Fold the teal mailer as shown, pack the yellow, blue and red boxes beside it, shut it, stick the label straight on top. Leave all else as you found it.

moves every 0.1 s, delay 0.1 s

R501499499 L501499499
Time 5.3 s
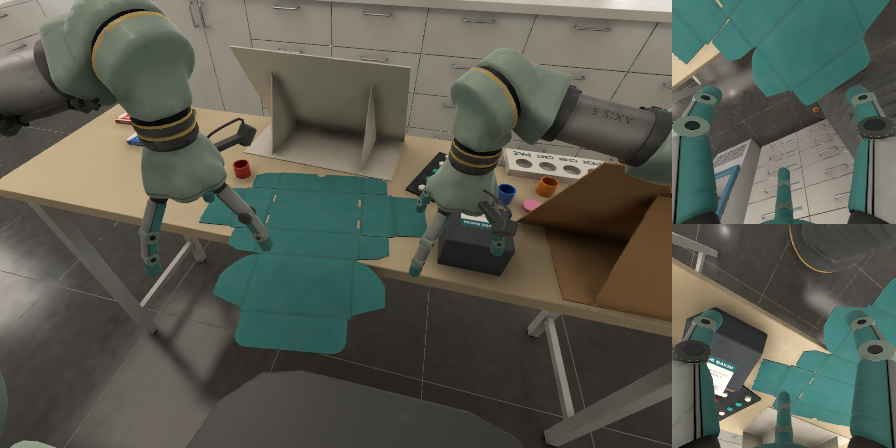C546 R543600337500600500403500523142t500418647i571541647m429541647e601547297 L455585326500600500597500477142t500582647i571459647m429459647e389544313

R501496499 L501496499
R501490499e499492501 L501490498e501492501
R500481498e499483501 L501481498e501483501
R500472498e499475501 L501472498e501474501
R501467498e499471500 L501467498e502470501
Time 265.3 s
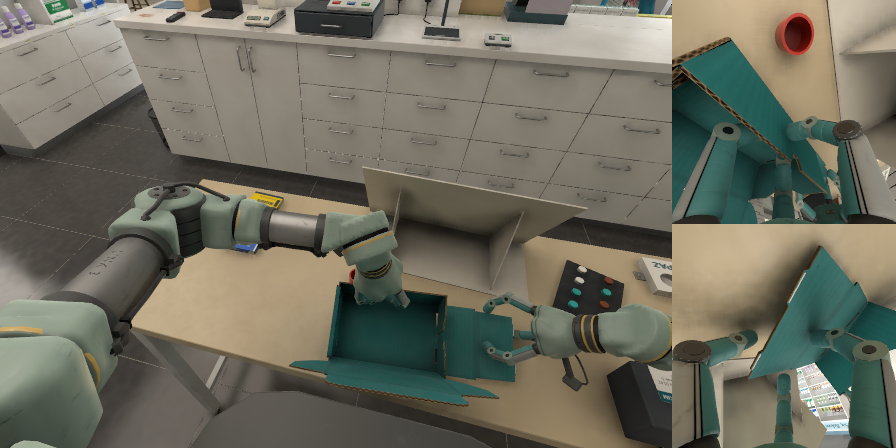C546 R578659327442571540420440491066t500459644i535521643m465521643e635576251 L524647340524595519516477596000t500510632i505496632m494496632e440584330

R473498503 L500504503496500500500
R475498502 L500509507492501501500
R482498502 L501512509488501502500
L502512509488502502500
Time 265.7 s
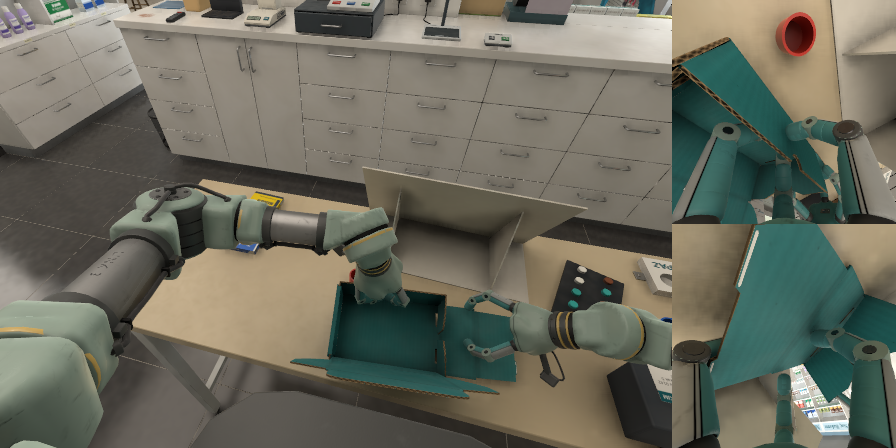C546 R570659329442571540420441491068t500457644i536521643m465521643e633575257 L524650342523596513516483597000t500510632i505496632m494496632e441585330

Rt500502500 L502509505
Rt500503500
R496498498 L501500498
Rt500503500 L501498498500500499500
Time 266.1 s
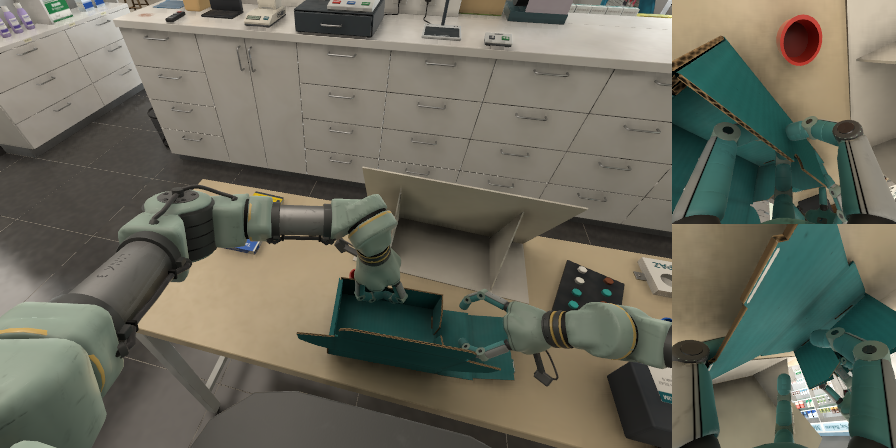C546 R569659329442571540420440491067t500457643i536521643m465521643e633574257 L524653344521598504518492598000t500510632i505496632m494496632e443586329

Rt500503500
Rt500503500
Rt500503500 Lt500488492i485510487m514509488
Lt500496497i494504496m505503496
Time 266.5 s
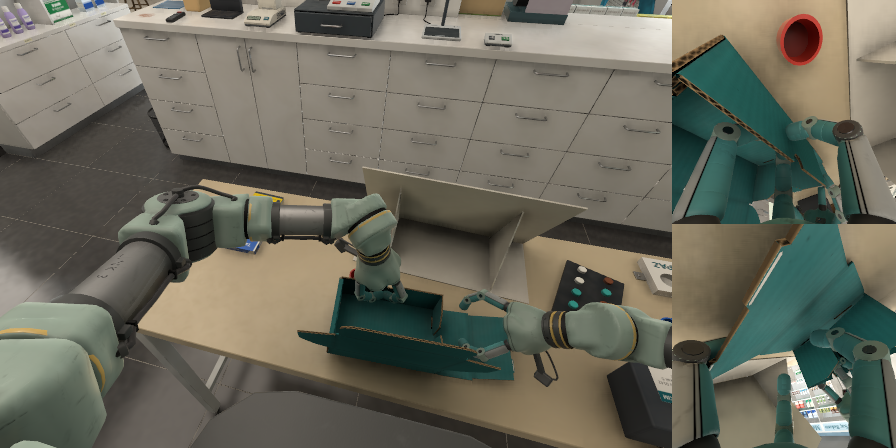C546 R569659329442571540420441491067t500458643i536521643m465521643e633574257 L525653344522598504517493598000t500510632i505496632m494496632e443586330

Lt500501500i501500500m499500500
Lt500502500i502499500m498499500
Lt500503500i502498500m497498500
L499499498t500504499i503498499m497498499
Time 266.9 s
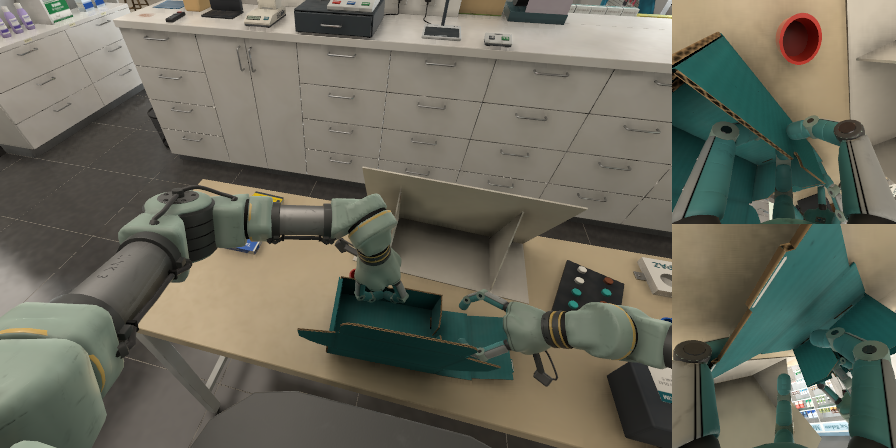C546 R568659329442571540420440491066t500460643i536521643m465521643e633575257 L525653344522597504517493598004t500513633i507495633m493495633e443586330

Lt500512500i511494500m489494500
Lt500518500i518491500m483491500
Rt500499500 Lt500513500
Lt500506500
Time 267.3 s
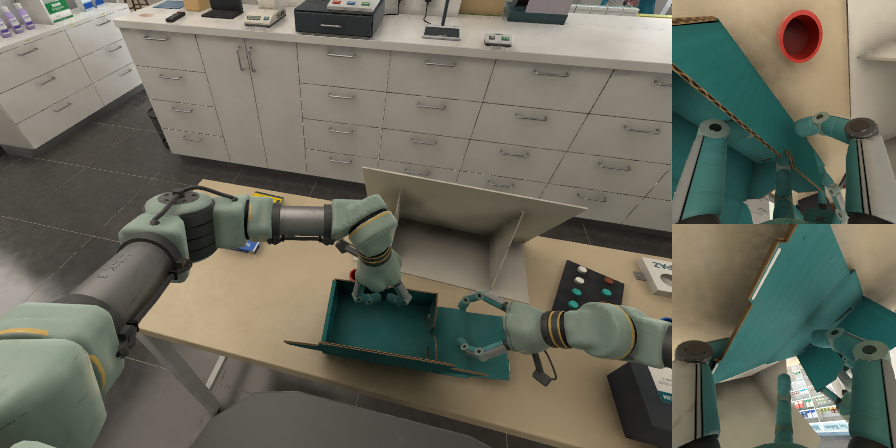C546 R568659329442571540420440490065t500461643i536521643m465521643e633575257 L525653344522597504518492598033t500528633i520488633m480488632e443586329

hold
Rt500499500
hold
hold
hold
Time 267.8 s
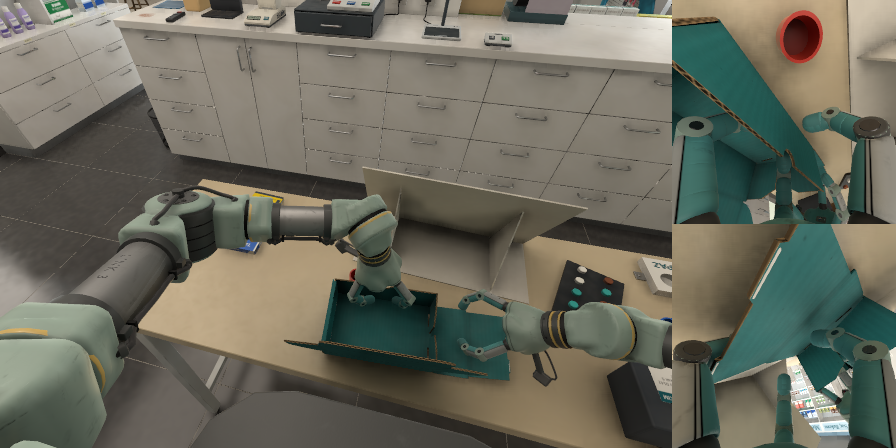C546 R568659329442571540420440491066t500459643i536521643m465521643e633575257 L525653344522597504517492598044t500531633i526485633m475485632e443586329

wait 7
L498497499
L496487499
L494476498
L492468498
L492468498
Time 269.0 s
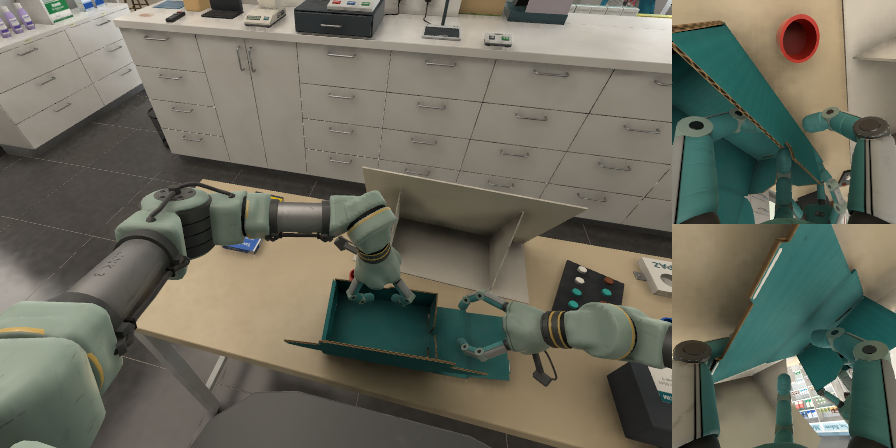C546 R568659329442571540420440491066t500459643i536521643m465521643e633575257 L524648343522597504518492598044t500531633i526485633m475485632e441582331

L493478498
hold
L498497499
hold
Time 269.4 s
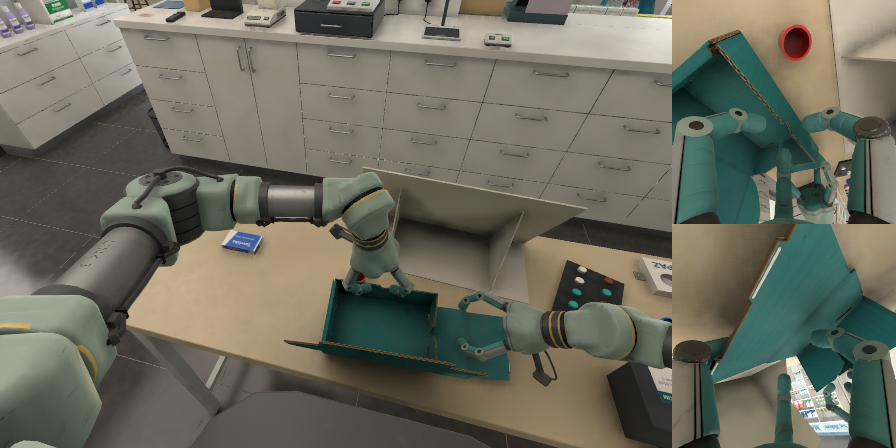C546 R568659329442571540420440491066t500459643i536521643m465521643e633575257 L522641343522597504518492598044t500531633i526485633m475485632e440579332

hold
hold
hold
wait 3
L495498494498494501500t500494500i492504500m507504501
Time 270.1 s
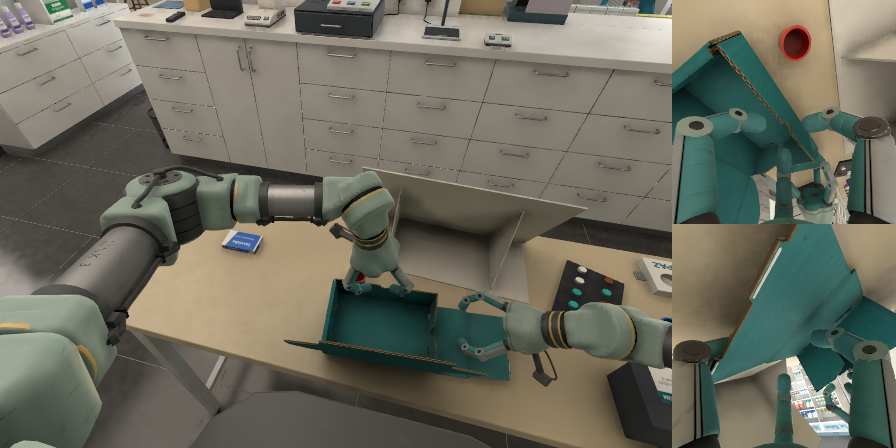C546 R568659329442571540420440491066t500459643i536521643m465521643e633575257 L522641343522597504518492598044t500531633i526485633m475485632e440579332

L492498490495488502500t500490500i489506500m510506500
L489497486493484502500t500489500i489506500m510506500
L489497486492483502500t500490500i489507500m511506500
L489498486492483502500t500491500i495503500m504503500
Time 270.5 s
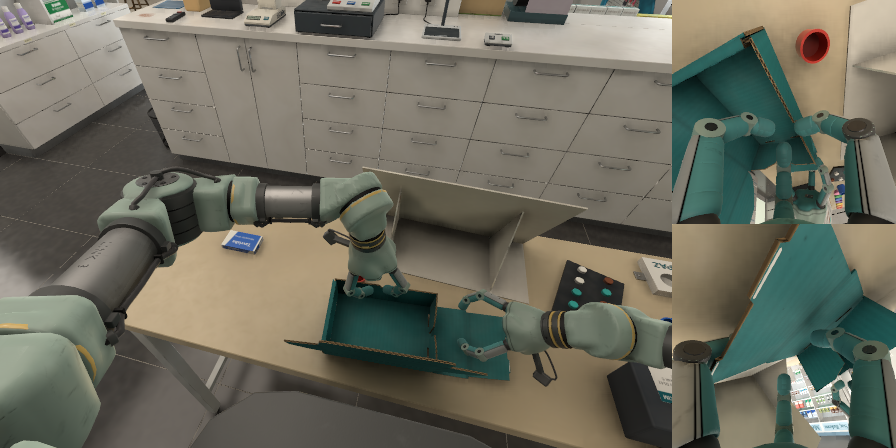C546 R568659329442571540420440491066t500459643i536521643m465521643e633575257 L519641340520598500501500600018t500518633i514492633m485491633e438580331

L489498486492482503500t500493500i496503500m505503500
L490498486493482503500t500501498i496503497m504503497
L490497486493482502500t500497496i489506493m511507493
L489498486493483502500t500498499i497502498m503501498
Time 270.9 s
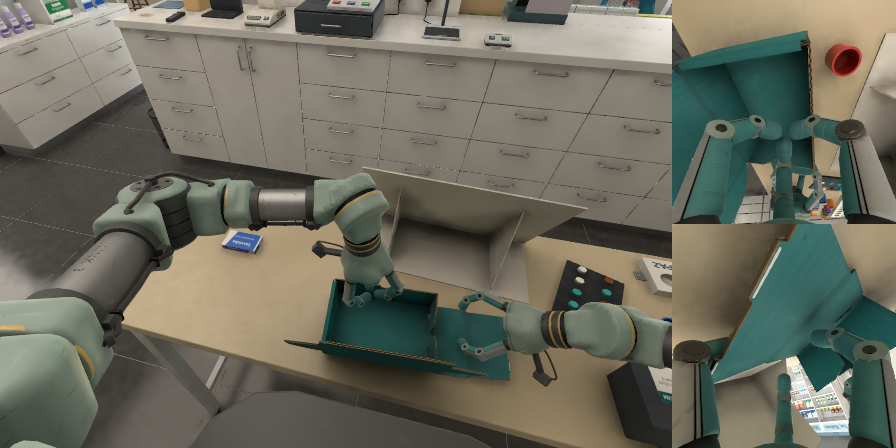C546 R568659329442571540420440491066t500459643i536521643m465521643e633575257 L516641335517598495479509597004t500514631i507496631m492496630e436582330

L489498486493484502500t500493498i494503496m505503497
L492498490495489502500t500491495i490505492m509504493
L496501495t500501502i503497502m497498503
L499514498i504497503
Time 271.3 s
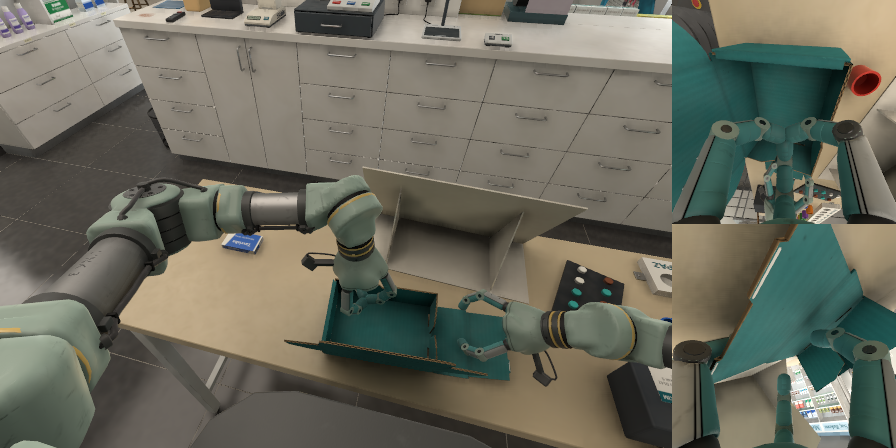C546 R568659329442571540420440491066t500459643i536521643m465521643e633575257 L514640331516598491464514592000t500509630i506497630m494497629e434583330

L500529499
L499539499
L499542500
L498541499
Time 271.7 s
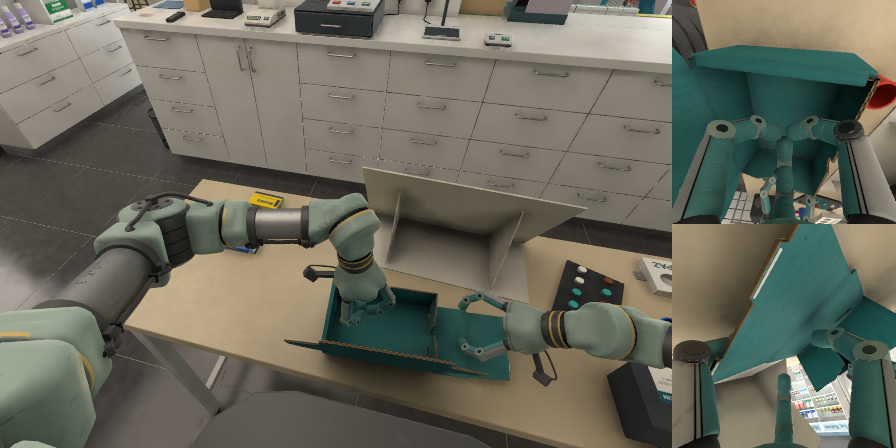C546 R568659329442571540420440491066t500459643i536521643m465521643e633575257 L514653331516598491464514592006t500511632i509495632m490495632e435590327

L498539499
L498533499
L499527499
L499521499
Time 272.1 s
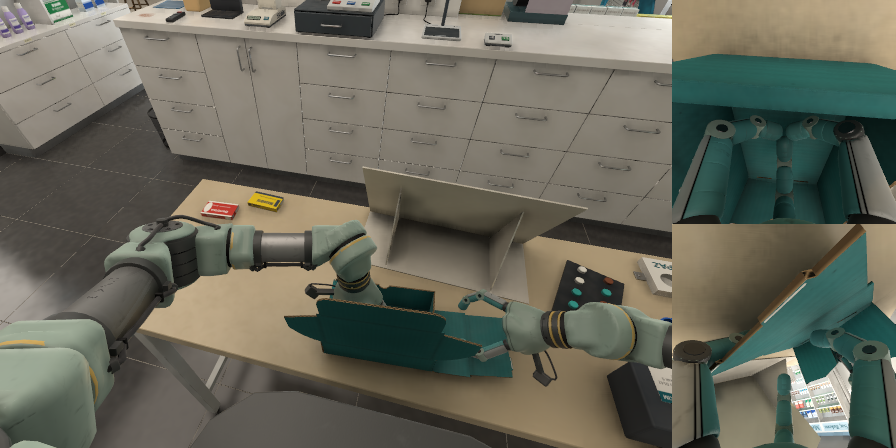C546 R568659329442571540420440491066t500459643i536521643m465521643e633575257 L514666331516598491464514592006t500511632i510495632m490495632e436597324

L499516499
L499509499t500500501
L499508498t500502503
Lt500503503m501500500
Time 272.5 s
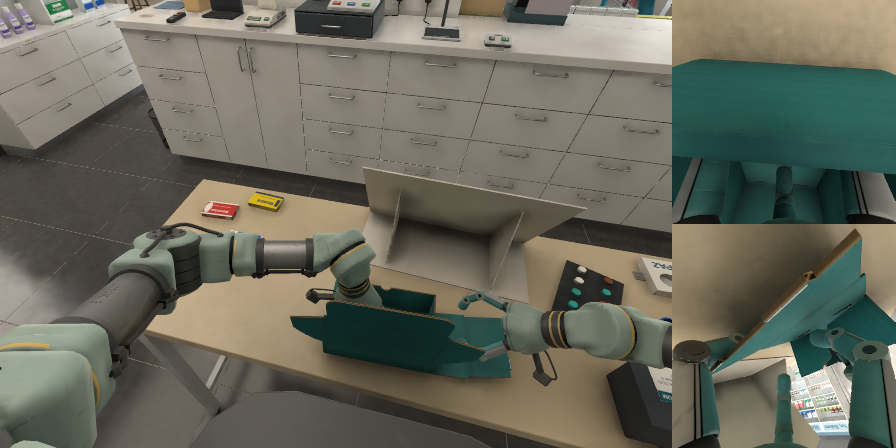C546 R568659329442571540420440490066t500459643i536521643m465521643e633575258 L514668332516598492464514592004t500509630i509494631m490495632e436599324

Lt500501502i499502500m504502498
Lt500499500i496503498m506503496
R499498500499500500500 Lt500497499i494505496m508504494
R500492500493500501500 Lm506503496
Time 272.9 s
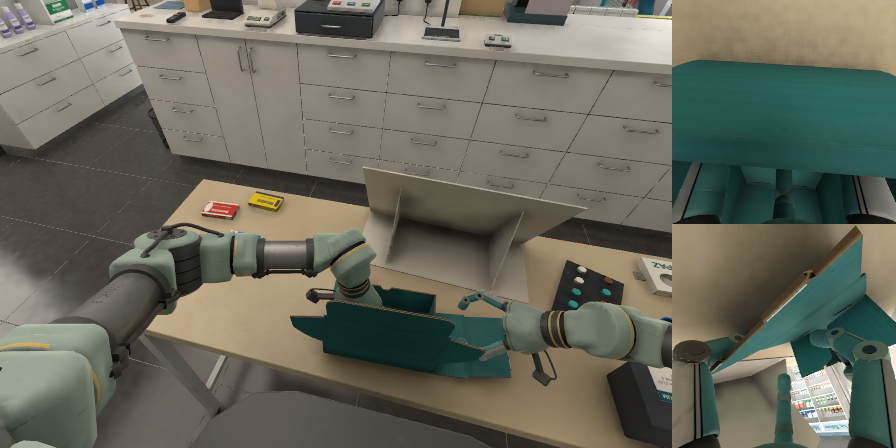C546 R568659329442571540420440491066t500459643i536521643m465521643e633575258 L514668332516598492464513592000t500508628i507495629m493496630e436599323

R501484501487500503500 Lt500499501i497503498m505503497
R502479501482501504500 Li497503499
R502478501480501504500 Li497502499m504502497
R502478500480501503500 Li498502499m504502498
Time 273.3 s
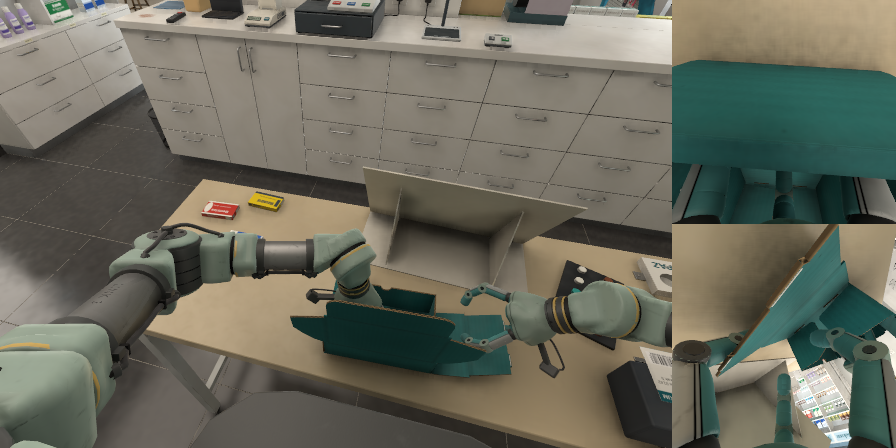C546 R569653329439575526423436503067t500458644i536521643m465521643e633571261 L514668332516598492464513592000t500508628i506495629m494496630e436599323

R500477500481500503500
R494473500487500502500 Lm503502498
R485469501493500501500 Lt500500502
R477468501
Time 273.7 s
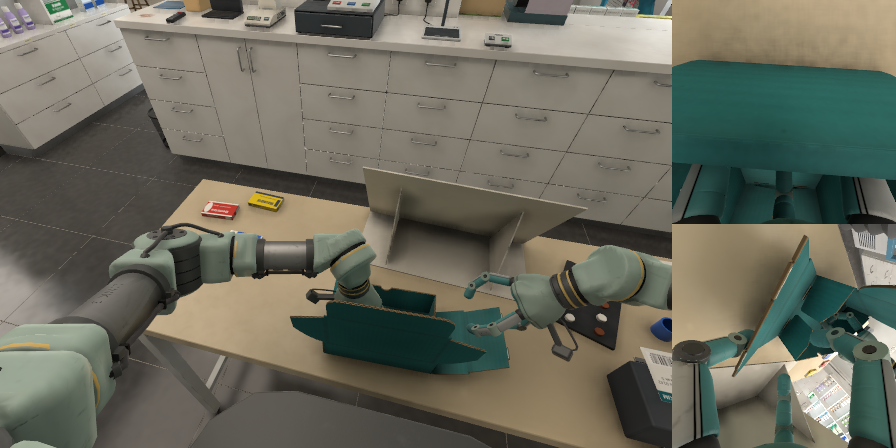C546 R567644329437577513425436515067t500458644i536521643m465521643e631565265 L514668332516598492464513592000t500508628i506495629m493496630e436599323

R472470502
R468474503 Li498502500
R466478504t500502499
R463483504
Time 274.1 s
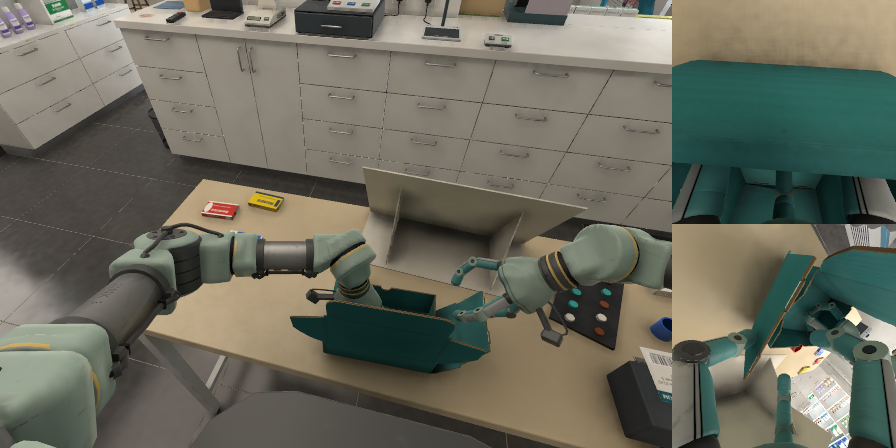C546 R557635330437577513425436515067t500458644i536521643m465521643e629559270 L514668332516598492464513592000t500508628i506496629m493496630e436599323

R462487505e483487525
R460493505499500497500e477484531
R460498506499500493500e469480537
R461506506498500488500e460477542
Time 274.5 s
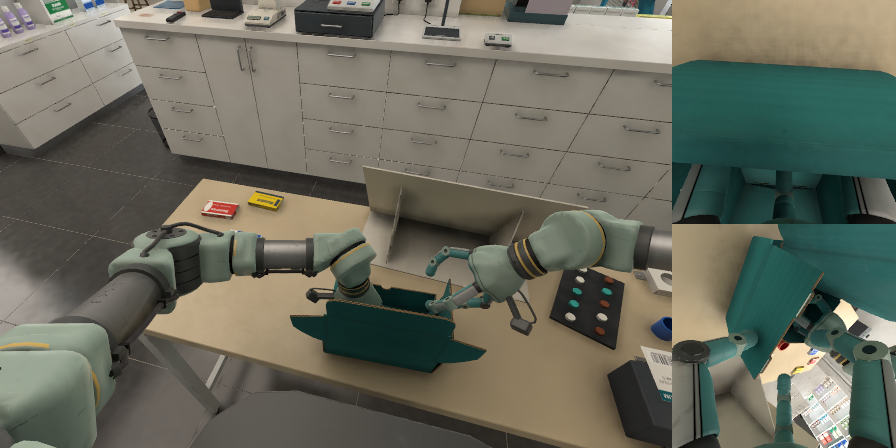C546 R543632332440579512423439516066t500459643i536521643m465521643e622553280 L514668332516598492464513592000t500508628i506496629m493496630e436599324

R465511506498500486500t500501500e457479541
R476511504498500489500e466488530
hold
R497502500
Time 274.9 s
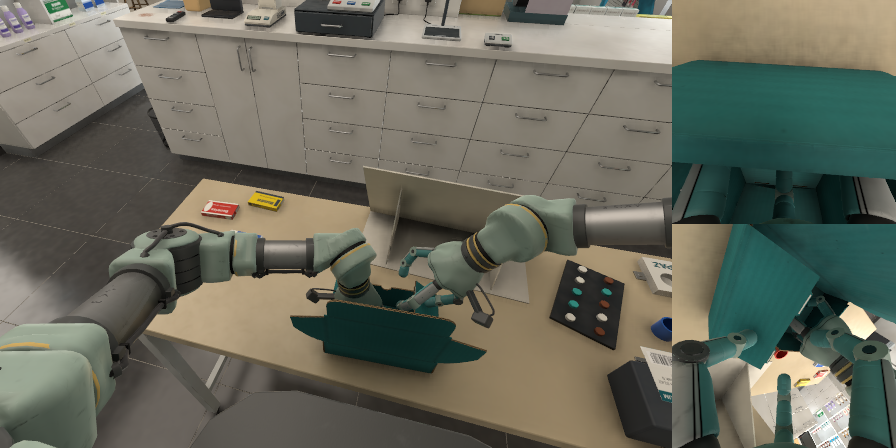C546 R535636334451587510415450517067t500458643i536521643m465521643e610547290 L514668332516598492464513592000t500508628i506495629m493496630e437599323

Rt500502501 Li499502500m503501499
hold
R501499499500500501500 Li499501500m502501499
R513495496501500504500
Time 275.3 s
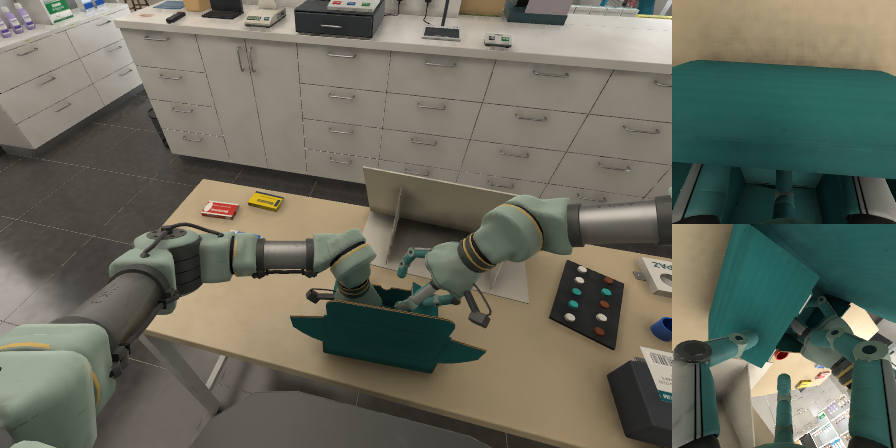C546 R535636334451587510415450517066t500459644i536521643m465521643e610547291 L514668332516598492464513592000t500508628i506496629m493496630e436599323

R528491493501500507500
R541492490502500509500
R546496489502500510500
R546502489502500510500t500499500
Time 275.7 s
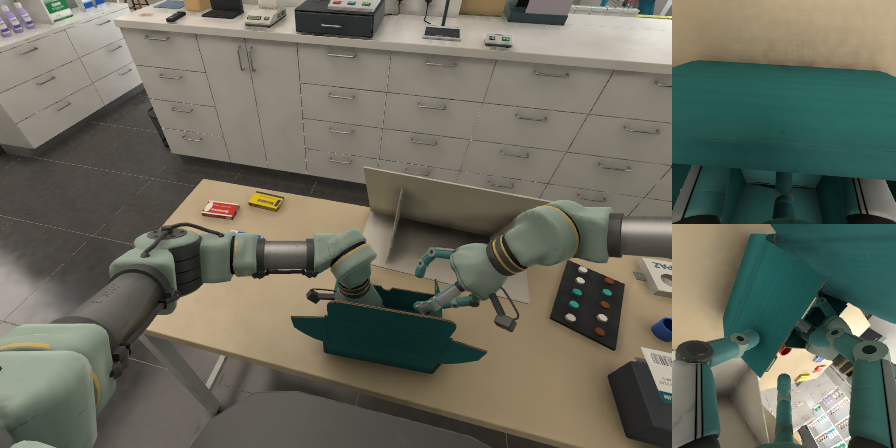C546 R547633331443582512420442516065t500460644i536521643m465521643e622552279 L514668332516598492464513592000t500508628i506495629m493496630e436599323

R544507490502500510500 Lt500501502
R542514491502500510500
R539517491502500509500
R534506493501500506500
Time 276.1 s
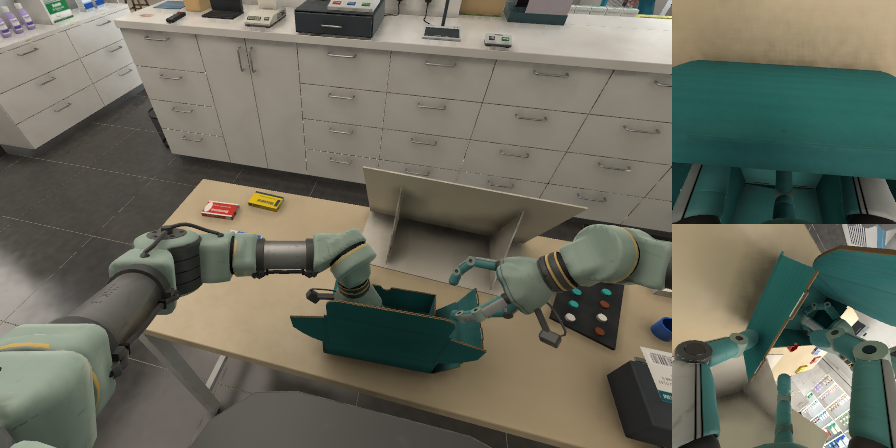C546 R562637328434574513428433515066t500459644i536521643m465521643e632562265 L514668332516598492464513592000t500508628i506495629m493496630e436599323

R528490495501500503500t500499500 Lt500500502
R524477496 Lm503502499
R522475497
R515482497
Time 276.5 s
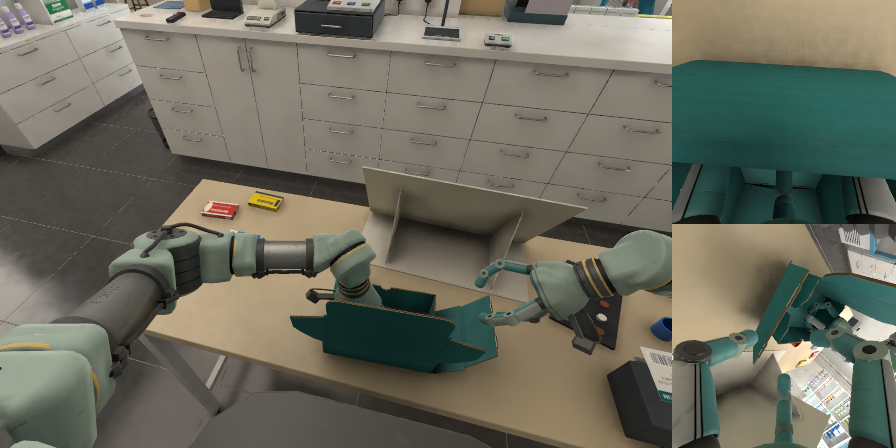C546 R572632327432572514430430514066t500459644i536521643m465521643e636561258 L514668332516598492464513592000t500508628i506495629m493496630e436599323

hold
hold
hold
hold
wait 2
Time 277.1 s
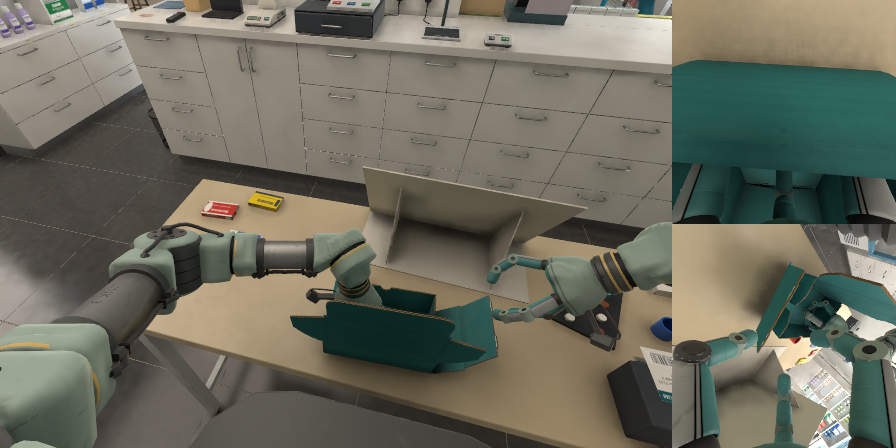C546 R574630326432572514430430514067t500459644i536521643m465521643e636560257 L514668332516598492464513592000t500508628i506496629m493496630e436599323

R499500500
Lm502501499
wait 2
R503506499505495499500t500503497i496498495m503498495
R507514498510489498500t500505494i496497494m504498494
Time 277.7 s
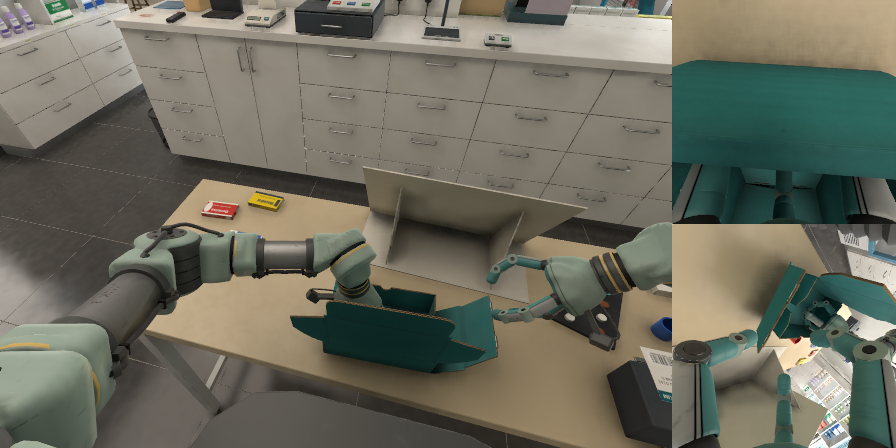C546 R574631327432572514429430512064t500459643i534520642m465520642e636560257 L514668332516598492464513592000t500508628i506495629m493496630e436599323

R512520496513486497500i496498494m504498494
R515521496514485497500t500505497i499499500m502499500
R518522495514485497500t500507499i491495498m509494498
R519522495515485497500t500500499i499500498m501499498
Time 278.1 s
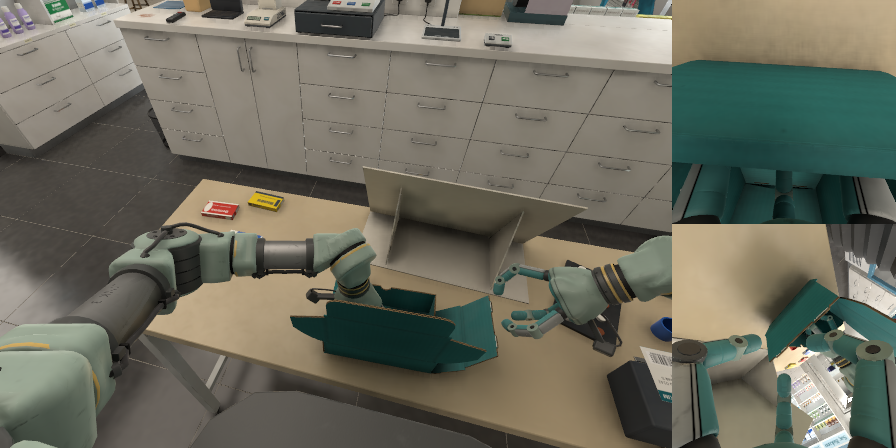C546 R579639325432572513427433487051t500467638i529517638m471517638e636566256 L514668332516598492464513592000t500508628i506495629m493496630e436599323

R519522495515485497500t500501499i497498498m503498498
R519522495515485497500t500507497i491495494m509495494
R517521495514485497500t500499499i502501500m498501500
R514521496514485497500i505503501m495503501
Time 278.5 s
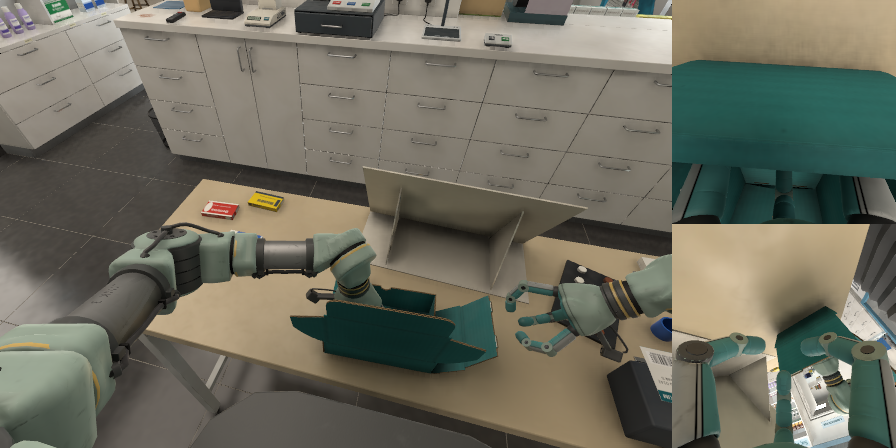C546 R586647324431572514430440462039t500471636i523513633m477513634e636571254 L514668332516598492464513592000t500508628i506495629m493496630e436599323

R509521497514485496500t500495500
R505521498514485496500
R499520499514485497500
R493518501515485497500
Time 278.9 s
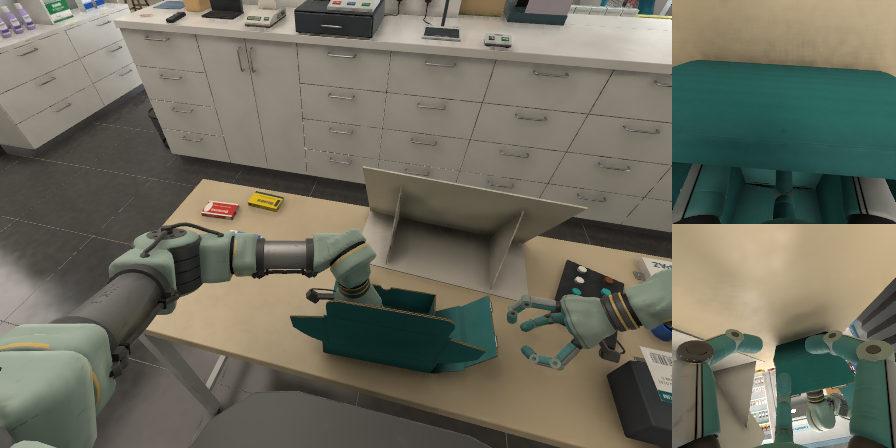C546 R589655323432572513437451440052t500466636i530517636m470517636e634576255 L514668332516598492464513592000t500508628i506495629m493496630e436599323

R483517503515485497500
R477515504514486497500
R475507504509490498500
R477496503
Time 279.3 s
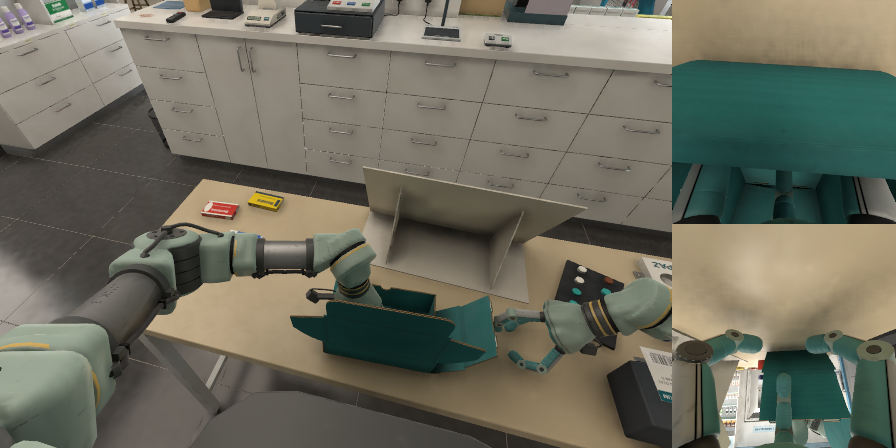C546 R582661324431572513447464423053t500466636i530517636m470517636e632581257 L514668332516598492464513592000t500508628i506495629m493496630e436599323

R472483503499498498500
R464473503496499497500e497480518
R461471504495499496500
R464476503495499495500
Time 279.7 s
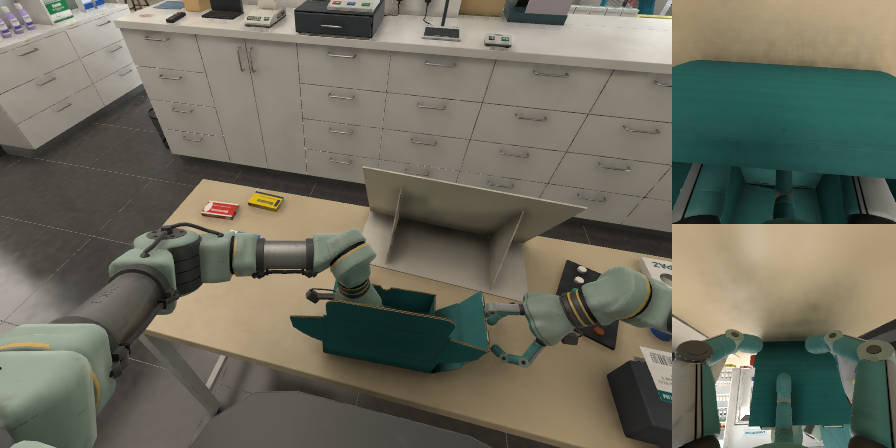C546 R571654326434574510448464423053t500466636i530517636m470517636e631575262 L514668332516598492464513592000t500508628i506495629m493496630e436599323

R468482502495498495500
R468485502495498494500
R467488501494498493500
R466491501494498491500
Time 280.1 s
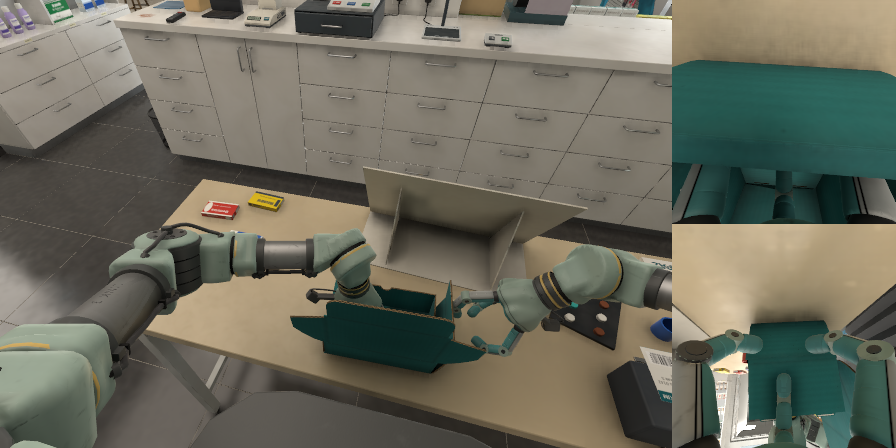C546 R560648326439579504447463424053t500466636i530517636m470517636e628569270 L514668332516598492464513592000t500508628i506495629m493496630e436599323

R466496500492497488500m499501500
R469501498491497485500
R476504495492497484500
R484505493493498484500
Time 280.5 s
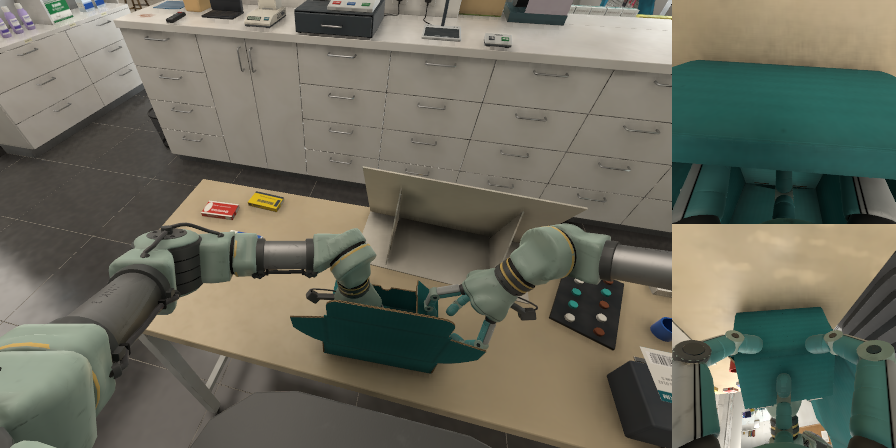C546 R550648325453588494443464426051t500466636i530517636m472516634e619563282 L514668332516598492464513592000t500508628i506495629m493496630e436599323

R491505492494498484500
R494504492495498482500m497503502
R496503493496498481500
R496502494497498480500m497503502
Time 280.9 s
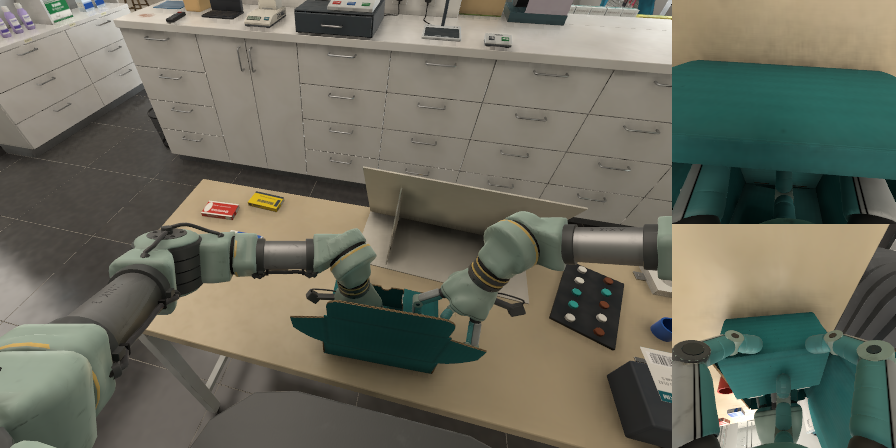C546 R548650323472595487438472427053t500466636i530517636m470517635e610556291 L514668332516598492464513592000t500508628i506495629m493496630e436599323

R497501495498498480500m498503502
R497501495499498483500e467483521
R499504495501500493500
R500508495503501505500
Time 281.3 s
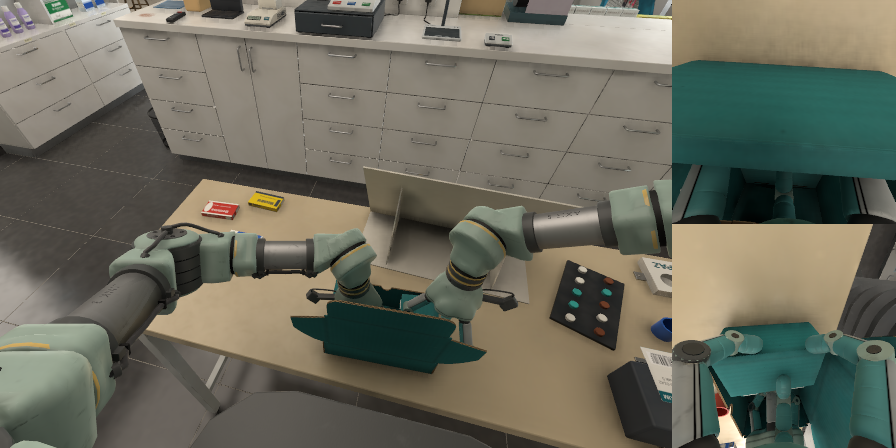C546 R548650322491599486435484426054t500466636i530517636m469517635e600550298 L514668332516598492464513592000t500508628i506495629m493496630e437599323

R501511495505501513500m500502502
R501512495506501516500
R500513496506501517500
R500513496506501517500
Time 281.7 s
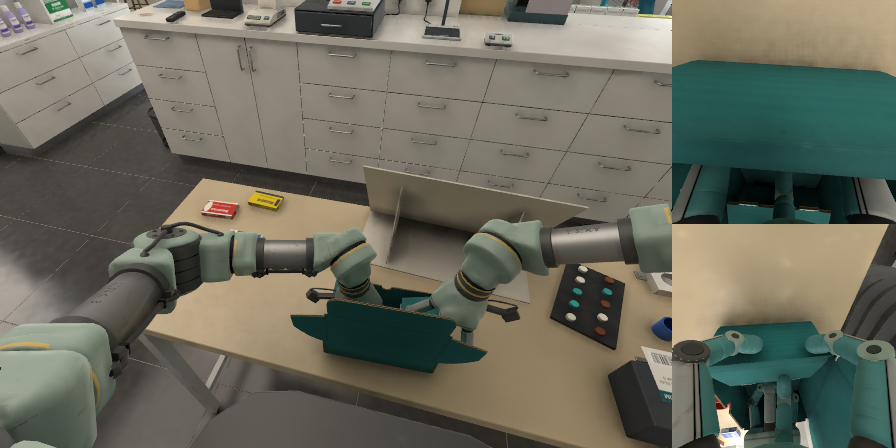C546 R547654321474596493437478426054t500466636i530517636m469519636e609556292 L514668332516598492464513592000t500508628i506495629m493496630e436598323

R500513497505501515500
R501513498504501513500m501500501
R502513499502501511500m502499500
R502513499502501510500
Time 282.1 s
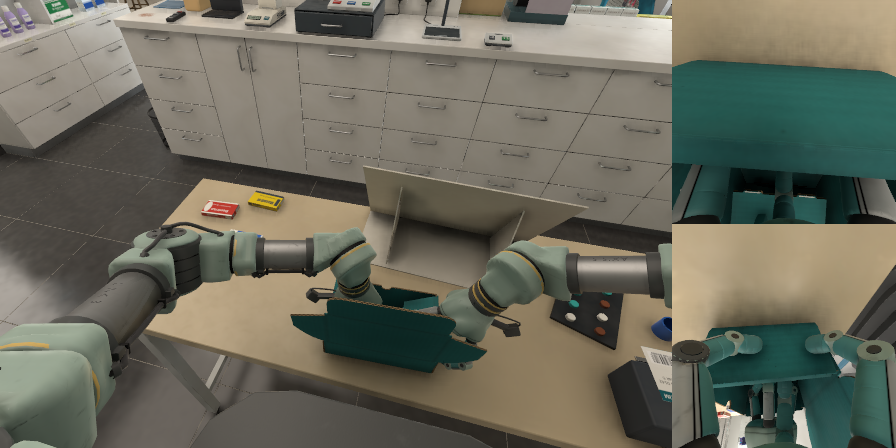C546 R547658320458591498441471425055t500466636i530517636m468520637e616565285 L514668332516598492464513592000t500508628i506495629m493496630e436599324

R501512500502501509500m503498499
R501511500502500508500
R501508500m503497499
R500504500501500503500
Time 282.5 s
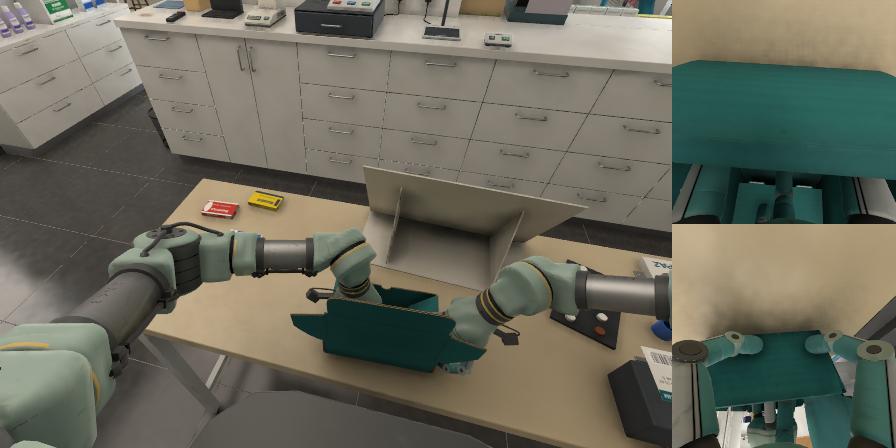C546 R547661320450586499443467425054t500466635i530517636m469519636e619571281 L514668332516598492464513592000t500508628i506495629m493496630e436599324

Rt500500501m503496499
R500501500
Rt500499501m503496499
hold
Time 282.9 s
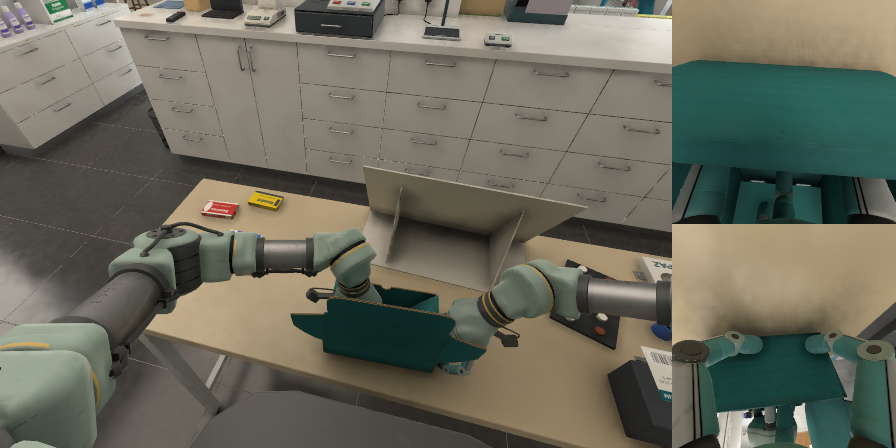C546 R547662321449586500443466425054t500465636i530517636m469519636e619572280 L514668332516598492464513592000t500508628i506495629m493496630e436599324

Rm503496499
Rt500500501
hold
Rm503496500
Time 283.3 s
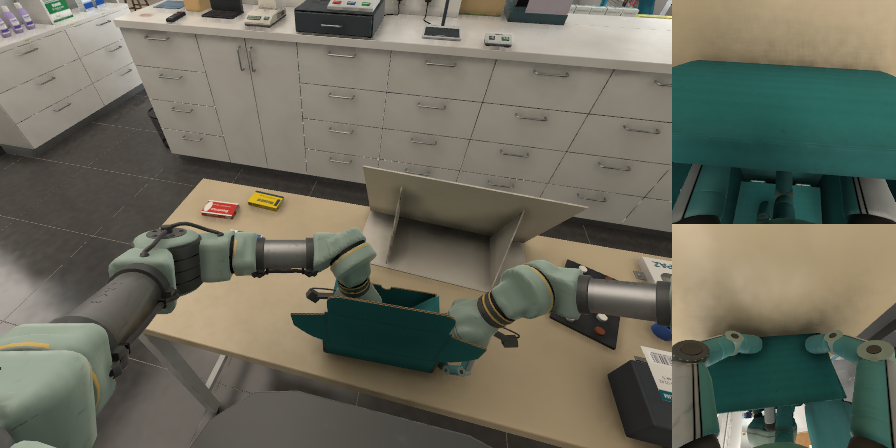C546 R547662320449586500443466425053t500465636i530517636m470518635e619572280 L514668332516598492464513592000t500508628i506495629m493496630e436599324

hold
hold
Rm502497499
Rt500501499i498499497m501498500
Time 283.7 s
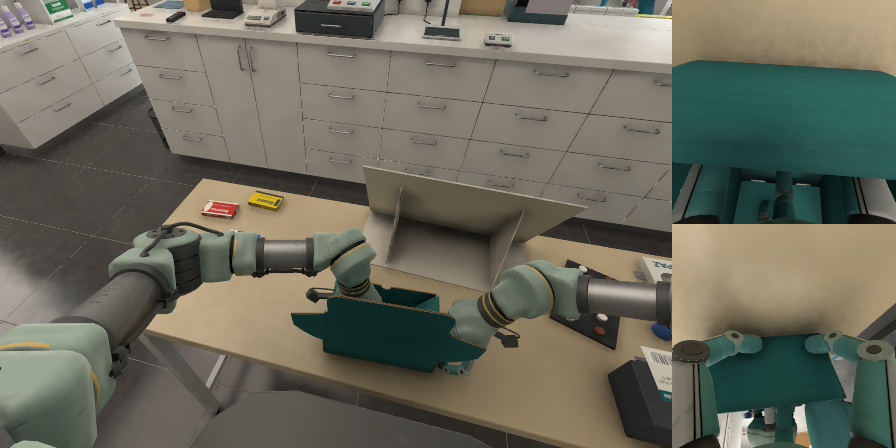C546 R547662320449586500443466425053t500465636i530517636m471517636e619572280 L514668332516598492464513592000t500508628i506495629m493496630e436599324

R499501499500500499500t500511497i491495497m499500500
R499502498500500497500t500512496i490494497
R499502498499500496500t500511497i491495499
R498502498499499496500i493496500
R498501498499499496500
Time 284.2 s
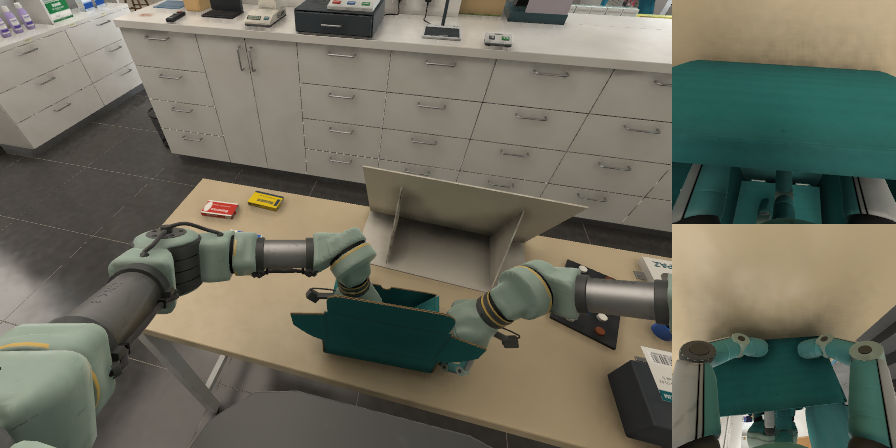C546 R547663320452588499442468425042t500474634i521511633m468518636e618571281 L514668332516598492464513592000t500508628i506495629m493496630e436598323

R498501499500499496500t500507499i495498500m502499500
R499501499500500496500i495498499
R499501499499500496500t500504499
R499501498
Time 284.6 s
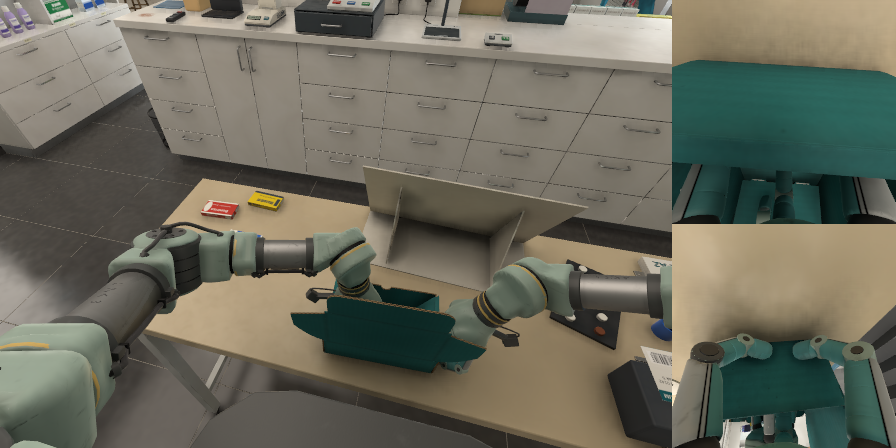C546 R548663320457590499441471425036t500478633i517509633m468518636e617569283 L514668332516598492464513592000t500508628i506495629m493496630e436599323

hold
R500501499t500502500
Rt500502500
R501501499t500503500
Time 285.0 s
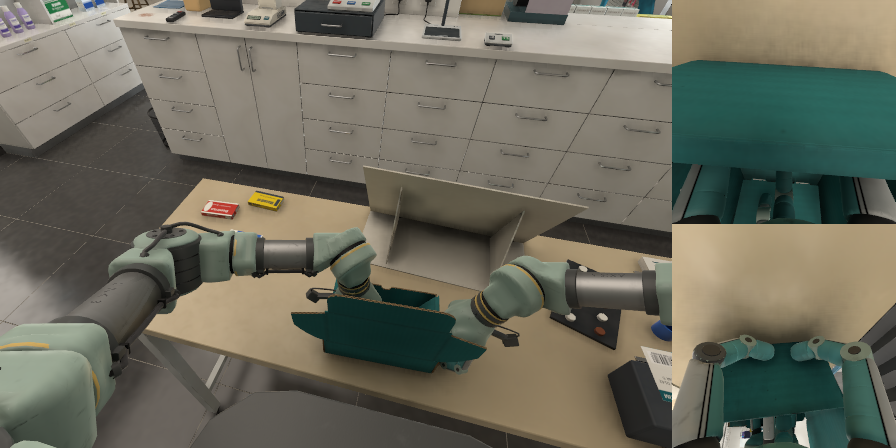C546 R548664320458591498440471425034t500480633i515508633m468518636e616569284 L514668332516598492464513592000t500508628i506495629m493496630e436599323

R501500499
Rt500503500
Rt500499499i498499499m505498499
Rt500505496i490495494m514492495
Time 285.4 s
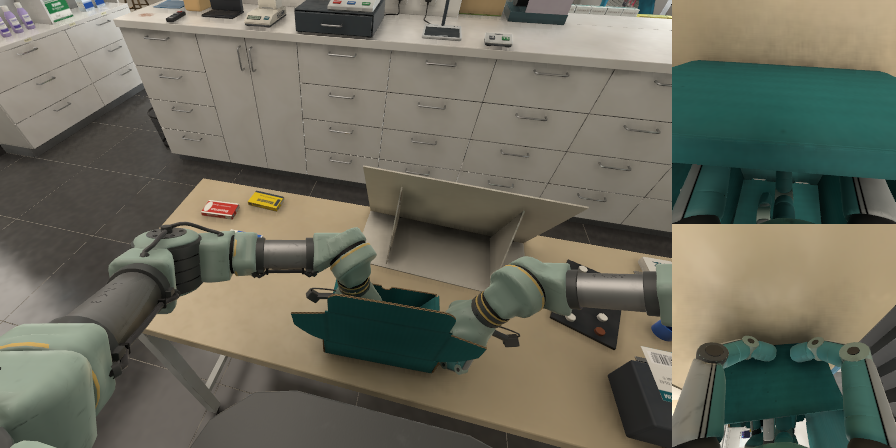C546 R548664320458591498440471425032t500482633i514508632m468518636e617569284 L514668332516598492464513592000t500508628i506495629m493496630e436599323

Rt500510492i484491487m523487489
Rt500512492i482491486m524487487
Rt500507496i489496493m517491489
Rt500505498i493499497
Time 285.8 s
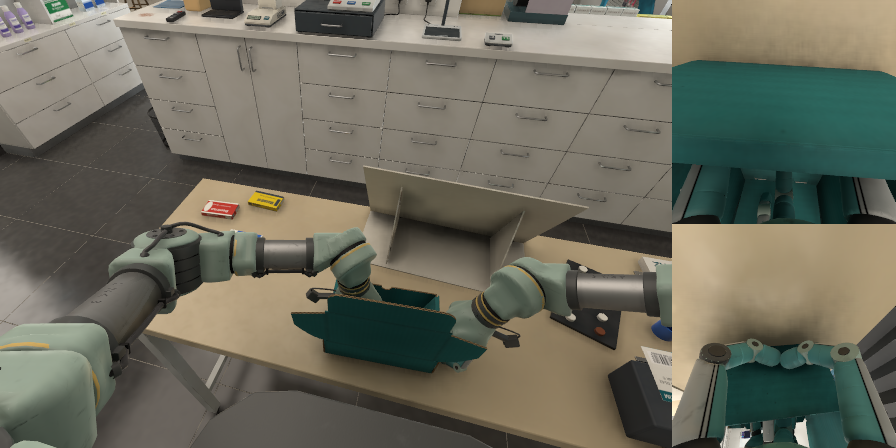C546 R548664319458591498440471425016t500488628i506501626m474515635e616569284 L514668332516598492464513592000t500508628i506495629m493496630e436598323

Rt500506497i491498495m518490488
Rt500507495i489497493m520489486
hold
hold
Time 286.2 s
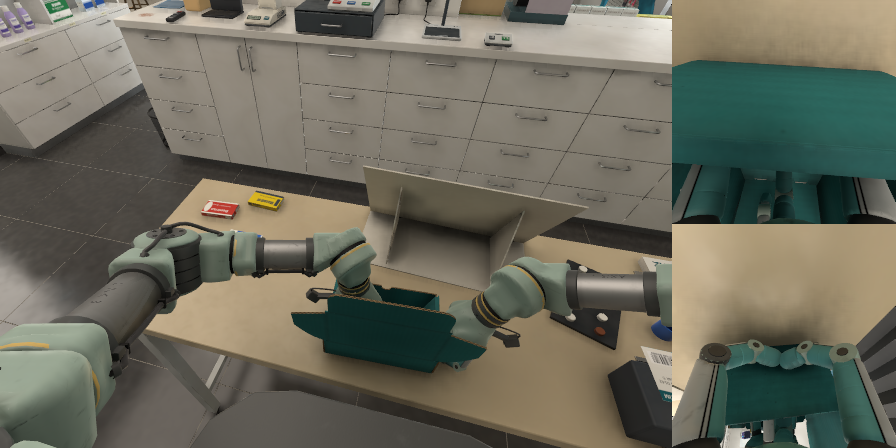C546 R549664319459591498440471425016t500488628i506501626m474515635e616569284 L514668332516598492464513592000t500508628i506495629m493496630e436599323

Rt500506496i490497494m519489487
Rt500505497i491498495m517491489
Rt500502500i495500499m510494494
Rt500500501i497501500m507496495
